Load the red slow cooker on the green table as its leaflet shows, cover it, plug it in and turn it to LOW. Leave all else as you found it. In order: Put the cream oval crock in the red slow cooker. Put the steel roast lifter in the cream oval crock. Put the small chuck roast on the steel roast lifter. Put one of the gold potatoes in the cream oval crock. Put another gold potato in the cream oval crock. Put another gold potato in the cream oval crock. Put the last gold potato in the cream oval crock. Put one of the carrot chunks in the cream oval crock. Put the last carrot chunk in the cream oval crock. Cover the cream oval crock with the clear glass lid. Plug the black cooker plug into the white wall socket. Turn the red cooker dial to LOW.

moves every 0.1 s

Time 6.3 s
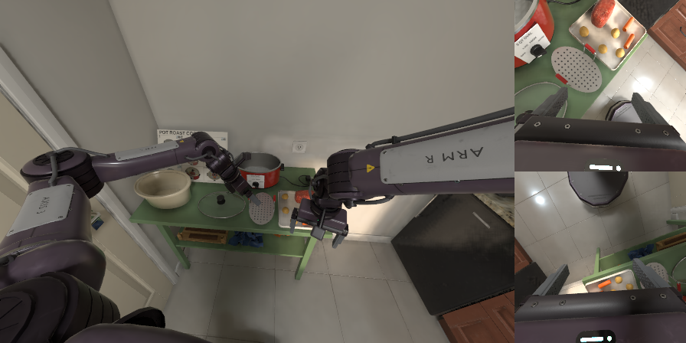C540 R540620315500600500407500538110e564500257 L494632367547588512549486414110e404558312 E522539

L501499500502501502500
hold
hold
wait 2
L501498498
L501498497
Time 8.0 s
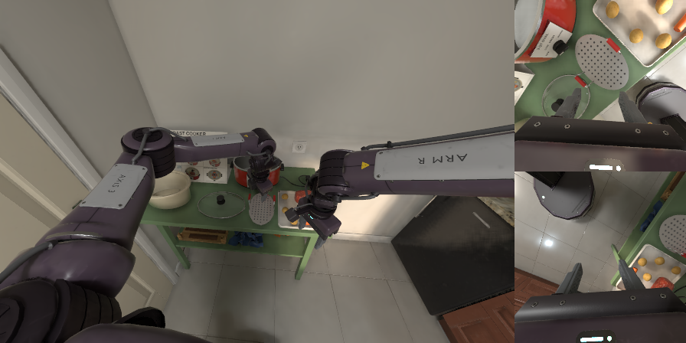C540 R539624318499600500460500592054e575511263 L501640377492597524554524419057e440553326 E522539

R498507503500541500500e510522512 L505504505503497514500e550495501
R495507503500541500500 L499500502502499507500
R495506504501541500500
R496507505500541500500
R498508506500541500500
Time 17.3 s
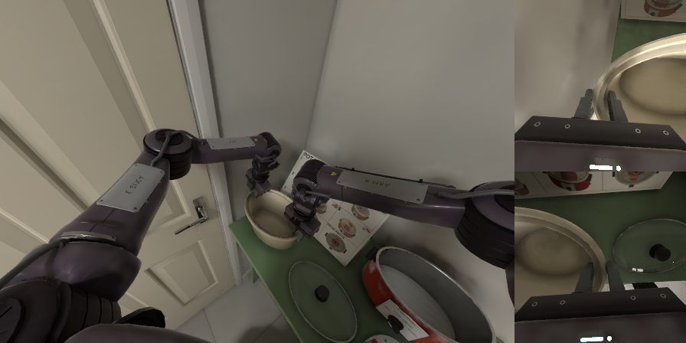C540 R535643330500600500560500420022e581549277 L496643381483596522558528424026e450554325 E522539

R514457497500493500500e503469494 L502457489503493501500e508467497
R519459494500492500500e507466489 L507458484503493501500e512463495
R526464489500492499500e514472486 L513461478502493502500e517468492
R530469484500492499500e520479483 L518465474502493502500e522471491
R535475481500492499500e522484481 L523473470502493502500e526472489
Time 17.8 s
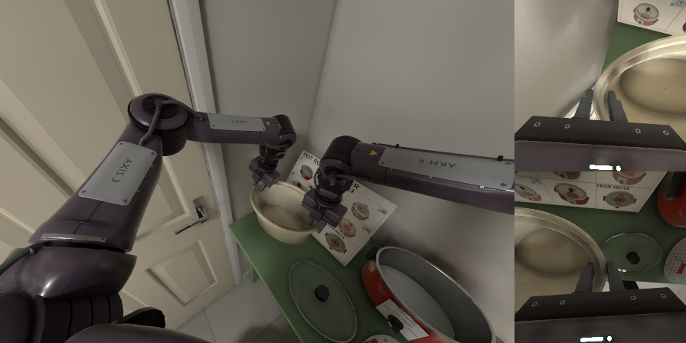C540 R548625326499600501571502430022e590533269 L502624371480596520569528433026e453536323 E522539

R537480480500492499500e522487480 L525478468502493502500e531473487
R537483480499492499500e521489479 L526481467502493502500e533475485
R536484480499492499500e519490478 L526482467502493501500e534477483
R536484480499492498500e518491477 L526483466502492501500e533483484
R534483480500492498500e516492477 L525483466501493502500e533486483
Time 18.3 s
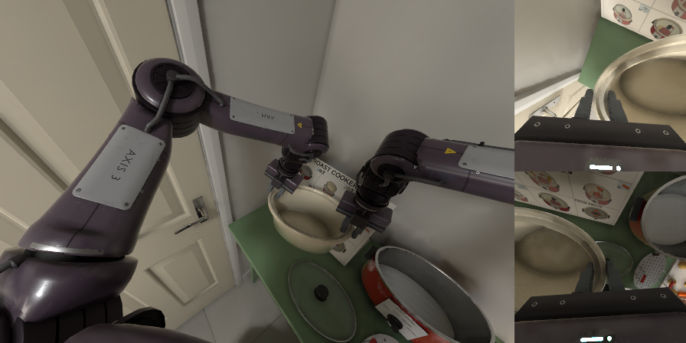C540 R568617316498600501581502441022e604528254 L516616354478596517578528444025e465522316 E522539

R531485482500493499500e513492479 L523485469501494502500e531490484
R526487485499494499500e509494483 L519487473501494502500e527493486
R518490490499496498500e505496491 L513490481501496502500e522494487
R509492494500497498500e501497496 L507493489502498502500e518496489
R502495497e498498501 L501495495e513499493
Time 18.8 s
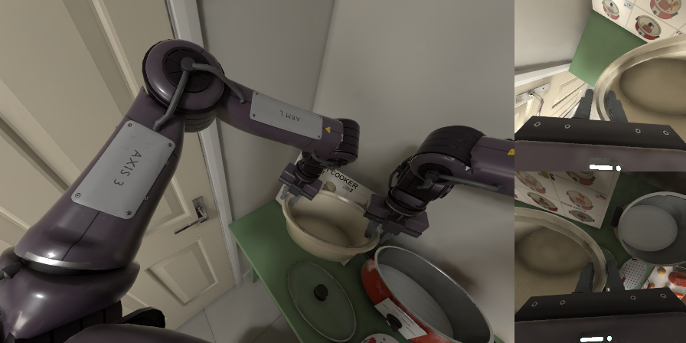C540 R579613310498600501585502448022e610525244 L524612344476596515582528451025e474517310 E522539

R498496499e497499505 Le509501496
Re496499506
L498498498
L498498498501500502500 E498501
E481508
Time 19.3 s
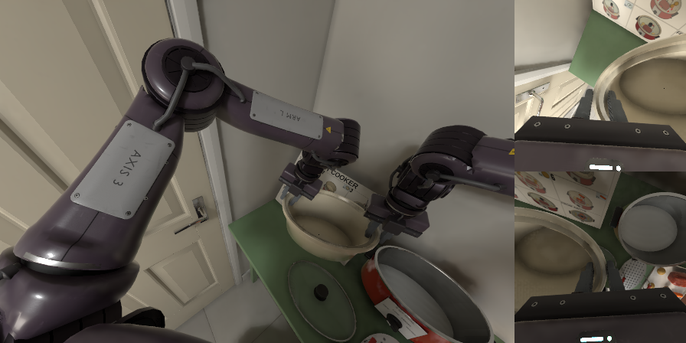C540 R579613311498600501586502448022e610525244 L523612344476596515583528451025e474517309 E522540

L498497498 E452520
E420534
E399543
E396545
E414537
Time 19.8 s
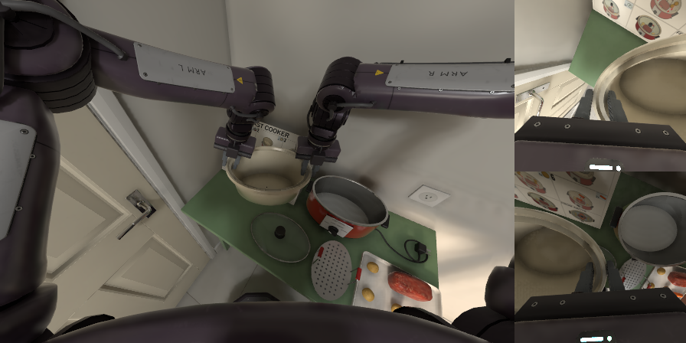C551 R534608339498600500600502491022e592521293 L470608345472596503596528492025e440513292 E496551

E446523
L499497497500500502500
hold
hold
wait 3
B500500499
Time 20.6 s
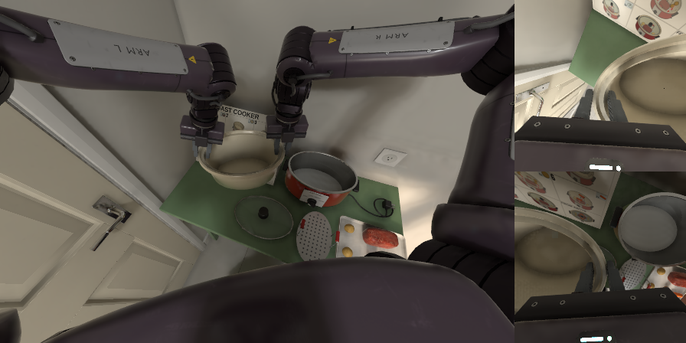C555 R519607344498600500600502505022e582520306 L454606340472596499596528506025e432511284 E488554

B500497492
B501492477
B502488462
B502484449
B502480439
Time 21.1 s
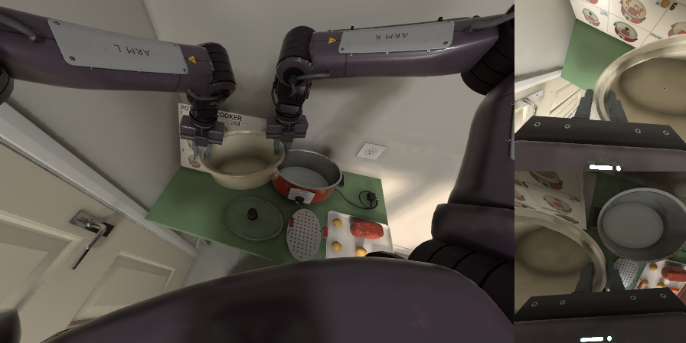C555 R519607344499600500600501505022e584520306 L455606340472596499596528506025e434511284 E488554

B502477433
B501477431
B501479435
B502481441
B502484452
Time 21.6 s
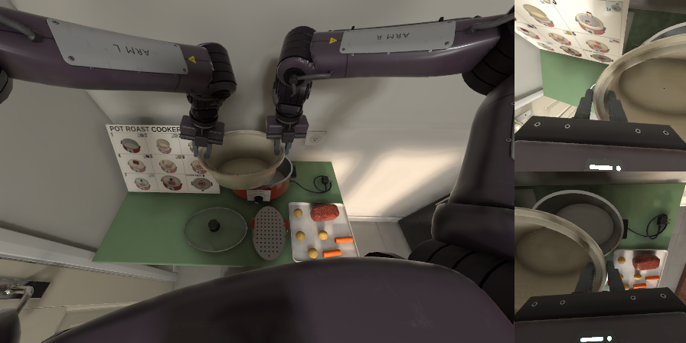C555 R519607344498600500600502505022e581520306 L454606340472596499596529506025e431511283 E488554

B501489465
B500494481
hold
hold
hold
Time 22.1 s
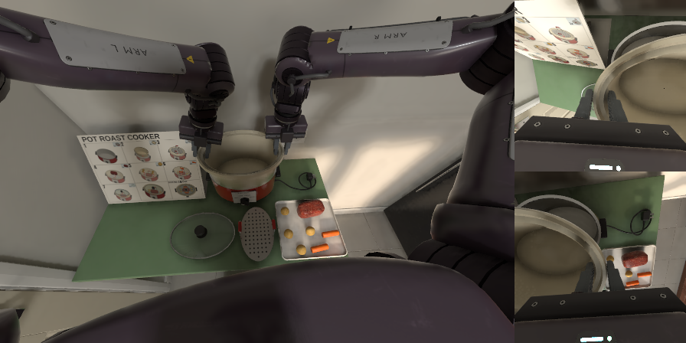C555 R518607344499600500600501505022e581520306 L454606340472596499596528506025e431511284 E488554

hold
hold
hold
hold
hold
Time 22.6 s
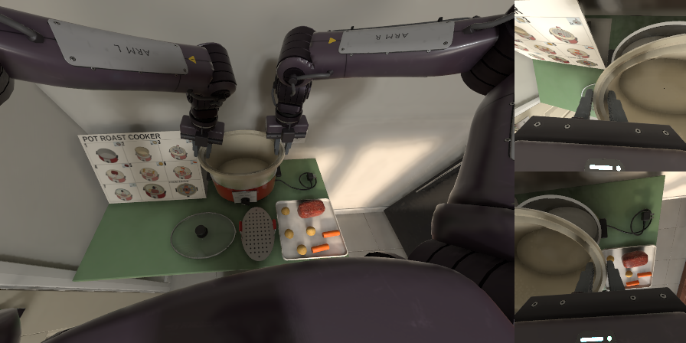C555 R519607344498600500600502505022e582520306 L454606340472596499596528506025e432511284 E488554

hold
R498497501500500500500 L498498501500500501500
R498498507 L498498507
R498499515501500500500 L498500515501500502500
R497502521 L497503520
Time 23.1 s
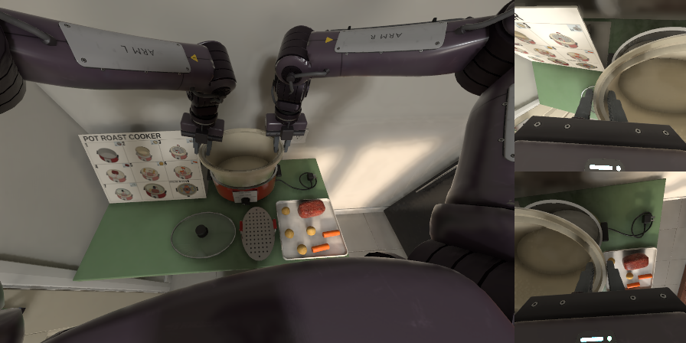C554 R519608348498600500600502505022e580520308 L454607345473596499596527506025e434513286 E488554

R497509519 L497509518
R497515513501500500500 L497515513
R498521505 L498522504
R498524499 L498526498
R499526496 L499528496
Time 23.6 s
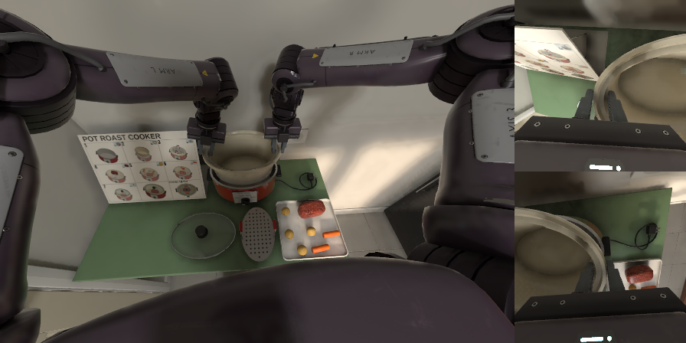C555 R518619355497600501600503505022e577526311 L453618351473596500596527506025e438522289 E488554

R499527496 L499528496
R499527497 L499529497
R499525498e489513507 L499527497
R499520498e489510506 L499521497
R499513498e490508505 L499515497
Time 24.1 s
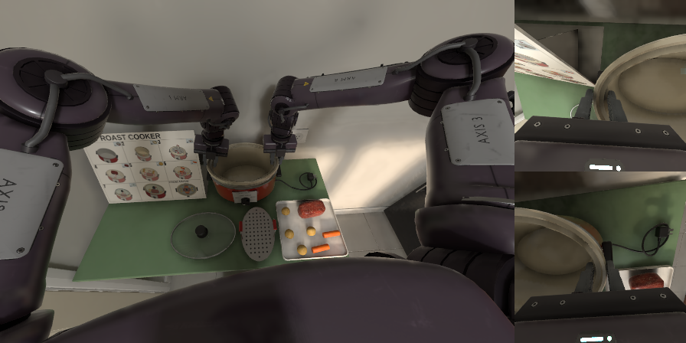C555 R518636355497600501600503504022e575534313 L453634351473596500596527506025e438532293 E488554

R499508497e492507504 L499510496e504517504
R499506497e494506503 L499507496
R499504497e493505503 L499505496
R499502498e493503503 L499504497e505513502
R499499498e493502502 L499501497e505512503
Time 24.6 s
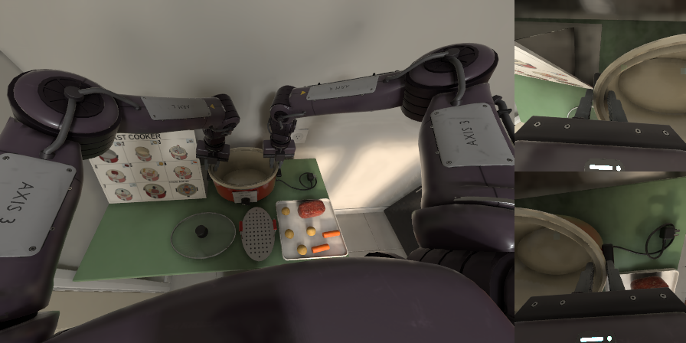C555 R518641355498600501600502504022e574536315 L453639351473596500596527506025e437537295 E488554

Re495502502 Le506507501
hold
hold
R499502498500500500515 L499502497500500502512
hold
hold
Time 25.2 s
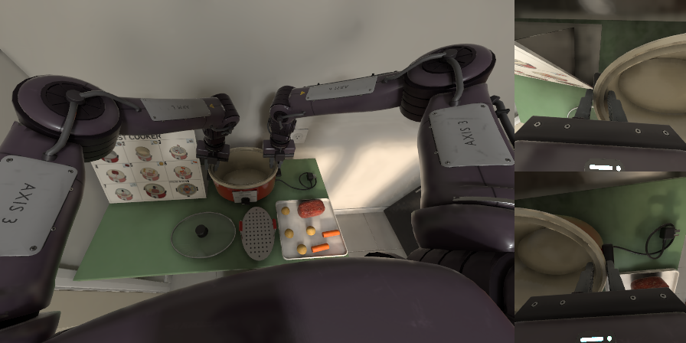C554 R518641356497600501600503504022e573537316 L453640352473596500596527506025e437539295 E488554

hold
hold
R501499498
R501495497 L500495498
R501490497 L502488498
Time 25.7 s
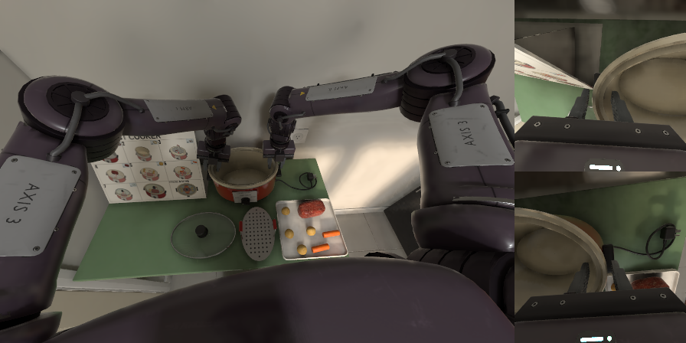C555 R518641355497600501600503505037e574536315 L453640351471596500596529506037e438539295 E488554

R500482497500502500500 L504480497500502499500
R499472497500506500500 L506472495499506498500e500481496
R496470492500511499525 L505471488499509498519
R492475484500516499500 L501476478499512497500
R486482474499520500500 L495484468498515496500
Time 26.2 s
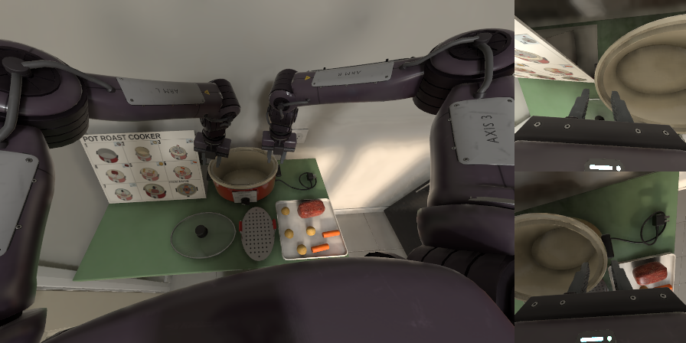C555 R516628352498600501599502488037e576531313 L456627347474597502596526492042e431527292 E488554

R480488465499524500500e496496500 L491491460497518495500
R476495458499527499500e491500503 L490499455496520494500
R474499456500528499500e488504505 L489506451496521494500
R475504456500529500500e482500505 L490515451496522494500
R477510457499530500500e479502506 L491523454496522494500
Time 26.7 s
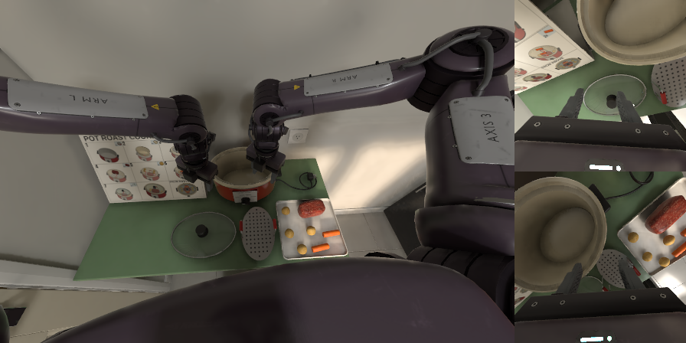C554 R504626330499600502581502441062e572531315 L451628323486599504588514454056e410521282 E488554

R478516459499529500500e478511508 L492529458497522494500
R478521460499529500500e475518509 L493535461497522495500e472524491
R479524462499529500500e473521508 L494536465497521495500e472535492
R480528465499529500500e472524507 L495533469497519495500e471540489
R482528467500528500500 L496526475498515496500e477537489
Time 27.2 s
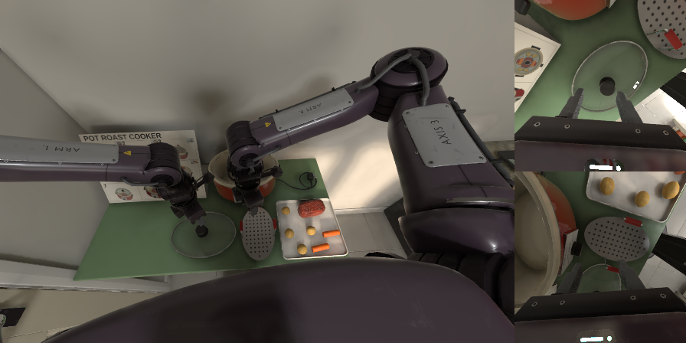C554 R492638309500600500537500407062e558540319 L447646303498600502563503422056e394535275 E488554

R485524470500524500500 L497517482498510498500e484527491
R489518477500518500500 L499508490499506499500e491517494
R494512485500512500500
R498506492500507501500
R500502497
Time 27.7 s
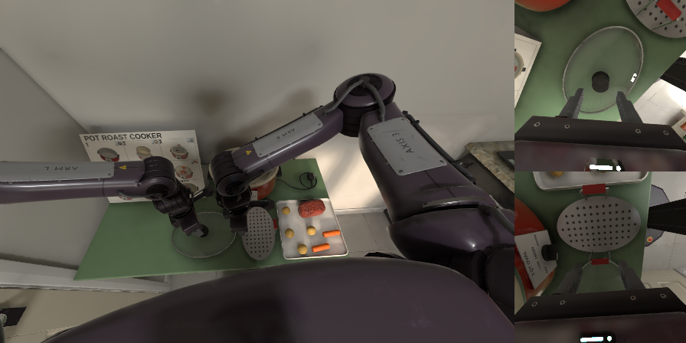C554 R486648299500600501507500400062e549549320 L447652298500600500554500416056e389543273 E488554

hold
hold
L500500499
R501502500
R502507500499500500500
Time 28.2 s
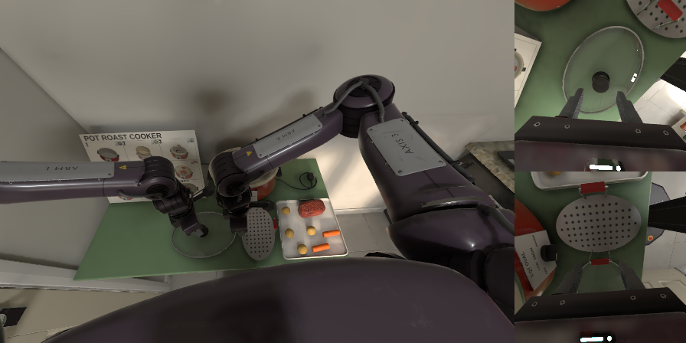C554 R486649299500600500506500400062e549549320 L446652298500600500555500416056e389544273 E488554

R502514500
R502521500
R501521500
R501516499
R501510499500500500468
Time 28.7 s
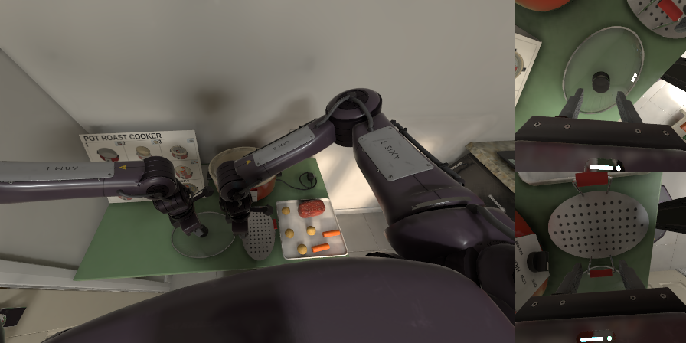C554 R486659299500600499506499400062e548555320 L446652298500600500555500416056e389544272 E488554

hold
R501500499
hold
L501499499
hold
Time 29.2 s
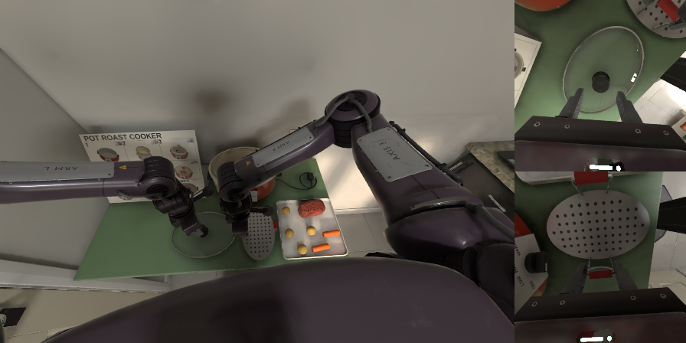C554 R486659299500600499506499400046e548556320 L446652298500600500555500416056e389543273 E488554

R501496497
R501490493
R501478491
R501464491
R502454493e501464499
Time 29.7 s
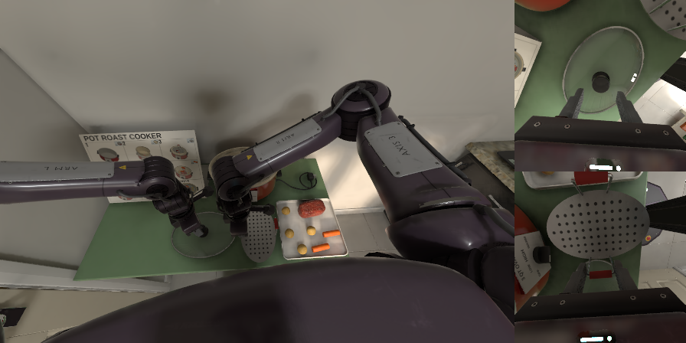C554 R486647296500600499506499400046e549551320 L446652298500600500555500416056e389543272 E488554

R502448495e501451496
R500447497500493500500e502447492
R500450498500479500500e506453490
R501456503500471500500e509464490
R502464510500472499500
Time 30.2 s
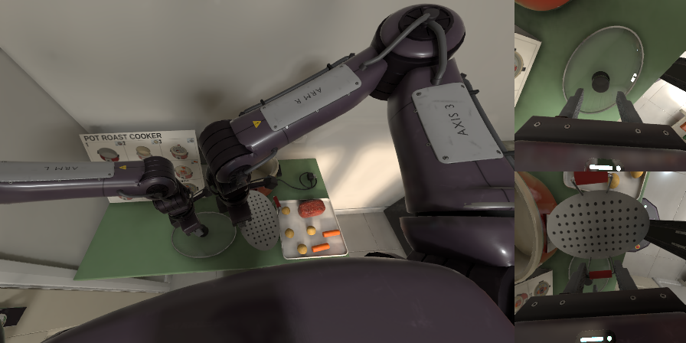C554 R486621296500600500538500407046e552526316 L446652298500600500555500416056e389544273 E488554

R501475520500473500500
R501485531500471500500
R502493539500468500500
R502499543500466500500e502492496
R502501544501465500500e496492496
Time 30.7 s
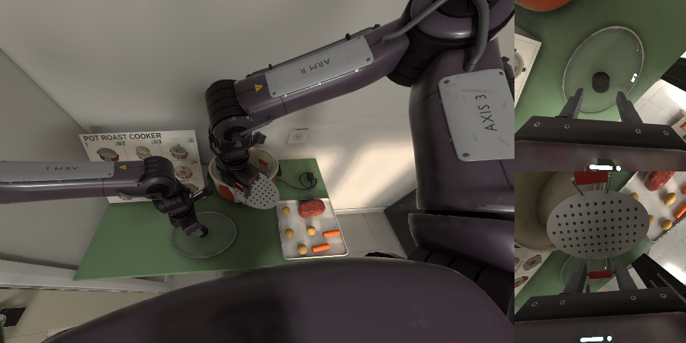C554 R487616316500600499584499445046e556519313 L446652298500600500555500416056e389543272 E488554

R501500545501464500500e494497499
R501501544501466500500e492501501
R501501540501468500500
R502500532501474500500
R501500521501483500500
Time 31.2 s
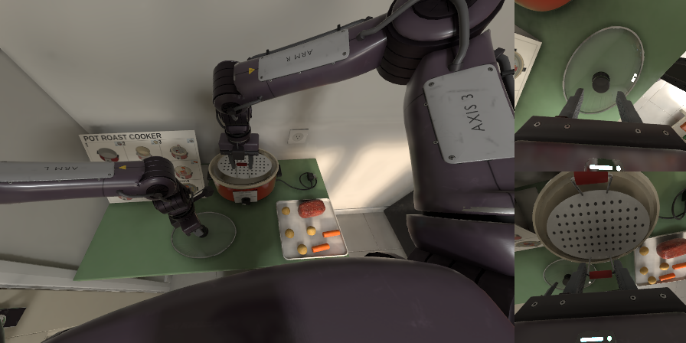C554 R487617338500600499600500500046e552518312 L446652298500600500555500416056e389543272 E488554

R501499510501491500500
hold
hold
R501499499
hold
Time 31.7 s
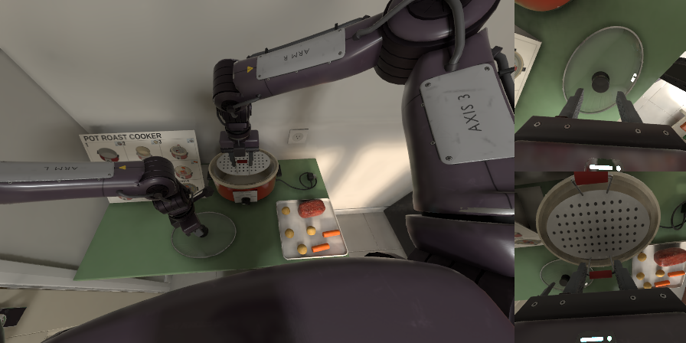C554 R487617340501600499600500505046e551518312 L446652298500600500555500416056e389543272 E488554

R501503499501499500500
R501508499
R502517499501499501500
R502528499501499501500
R502536499501499500500
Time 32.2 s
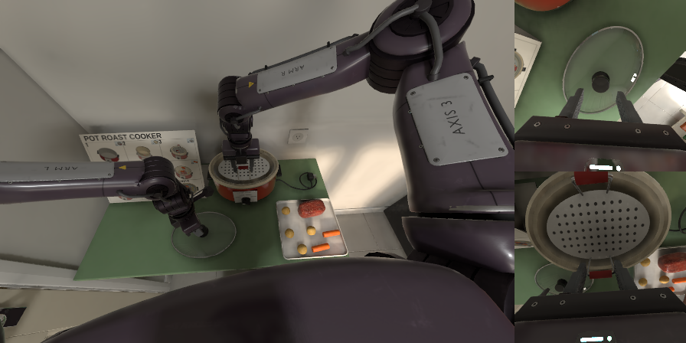C554 R487627340500600500600500507046e550523314 L446652298500600500555500416056e389543272 E488554

R501538499
R501537499
R500533499e490520505
R500526498e490515503
R501517498
